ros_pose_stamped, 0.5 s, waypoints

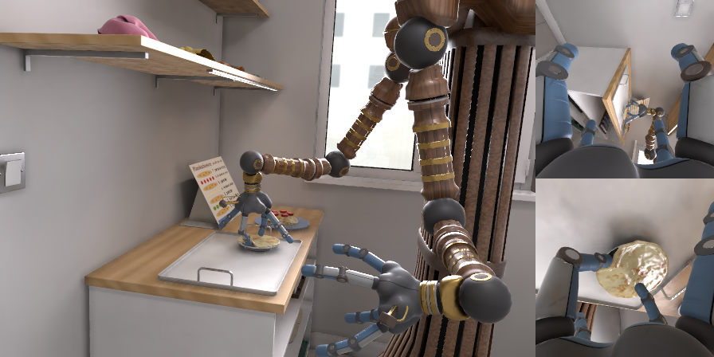R 554 -83 53, -5 -17 -98, -29 -94 17, 66, tips 0 -43 177, 147 0 157, 0 43 177, -145 0 158. L 239 561 142, 92 -31 -25, 39 62 67, 195, tips 0 110 179, 110 0 179, 0 -110 179, -110 0 179. Base. Camera 213 1417 512, 20 -97 -16, -98 -21 5
right_pose: {position: {x: 0.5543, y: -0.0831, z: 0.0529}, orientation: {x: 0.985, y: -0.150, z: -0.012, w: 0.086}}
right_gripper: {position: 0.0661}
right_thumb: {thumb_x: 0.0000, thumb_y: -0.0432, thumb_z: 0.1767}
right_index: {index_x: 0.1468, index_y: 0.0000, index_z: 0.1568}
right_middle: {middle_x: -0.0002, middle_y: 0.0426, middle_z: 0.1767}
right_ring: {ring_x: -0.1451, ring_y: 0.0001, ring_z: 0.1584}
left_pose: {position: {x: 0.2392, y: 0.5613, z: 0.1424}, orientation: {x: 0.412, y: 0.676, z: 0.136, w: 0.596}}
left_gripper: {position: 0.1954}
left_thumb: {thumb_x: 0.0000, thumb_y: 0.1097, thumb_z: 0.1789}
left_index: {index_x: 0.1097, index_y: 0.0000, index_z: 0.1789}
left_middle: {middle_x: -0.0004, middle_y: -0.1100, middle_z: 0.1788}
left_ring: {ring_x: -0.1098, ring_y: 0.0000, ring_z: 0.1788}
base: {forward: 0.0000, left: 0.0000, turn_left: 0.000}

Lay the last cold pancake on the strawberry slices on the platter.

right_pose: {position: {x: 0.5546, y: -0.0839, z: 0.0446}, orientation: {x: 0.985, y: -0.151, z: -0.012, w: 0.087}}
right_gripper: {position: 0.0516}
right_thumb: {thumb_x: 0.0000, thumb_y: -0.0351, thumb_z: 0.1651}
right_index: {index_x: 0.1458, index_y: 0.0000, index_z: 0.1577}
right_middle: {middle_x: -0.0002, middle_y: 0.0352, middle_z: 0.1650}
right_ring: {ring_x: -0.1463, ring_y: 0.0001, ring_z: 0.1578}
left_pose: {position: {x: 0.2391, y: 0.5615, z: 0.1423}, orientation: {x: 0.412, y: 0.676, z: 0.137, w: 0.595}}
left_middle: {middle_x: 0.0000, middle_y: -0.1098, middle_z: 0.1788}
base: {forward: 0.0001, left: 0.0000, turn_left: 0.000}
